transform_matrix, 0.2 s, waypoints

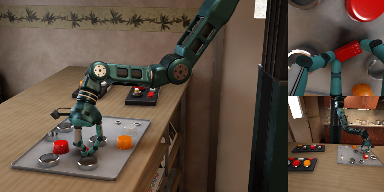R 553 213 866, 0 0 -100, -50 -86 0, 34, tips 0 -10 153, 48 28 152, -9 5 153. Base. Camera 390 1317 1405, -1 -95 -31, -100 2 -1
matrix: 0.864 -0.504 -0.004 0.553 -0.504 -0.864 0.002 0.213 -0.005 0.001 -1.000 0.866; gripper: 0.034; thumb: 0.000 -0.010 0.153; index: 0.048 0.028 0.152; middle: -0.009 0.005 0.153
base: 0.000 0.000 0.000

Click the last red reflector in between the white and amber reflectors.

matrix: 0.864 -0.504 -0.004 0.553 -0.504 -0.864 0.002 0.213 -0.004 0.001 -1.000 0.887; gripper: 0.019; thumb: 0.000 -0.009 0.153; index: 0.044 0.026 0.152; middle: -0.007 0.004 0.152
